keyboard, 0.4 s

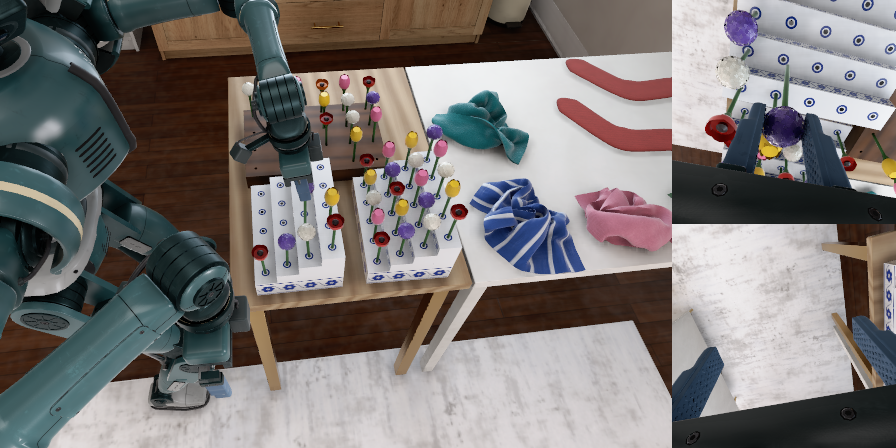R -129 627 222, 0 100 0, -12 0 99, 110. L -35 688 543, 14 99 2, -13 0 99, 32. Base. Camera 945, 3 83 56, 100 -3 0

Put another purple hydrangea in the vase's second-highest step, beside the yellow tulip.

L> d3 f15 s5 x8
